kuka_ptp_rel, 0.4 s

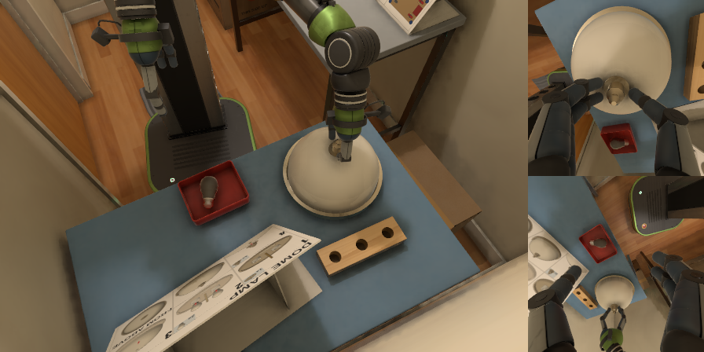R joints -47 4 110 -32 -89 -130, 418 52 331, 0 0 -100, -99 17 0, 100, tips 0 -59 146, 12 58 147, -12 58 147. L joints 25 8 75 23 -54 138, 518 388 148, -8 0 -100, 99 -15 -8, 35, tips 0 26 145, 12 -26 147, -12 -25 147. Torso joints 842. Base. Camera 933 168 868, -46 5 -89, 20 98 -5

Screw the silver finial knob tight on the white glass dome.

R: GRIP(100.0)
L: PTP_REL {A1 -0.10, A2 -0.09, A3 0.09, A4 -0.27, A5 0.15, A6 0.63}
L: GRIP(35.0)
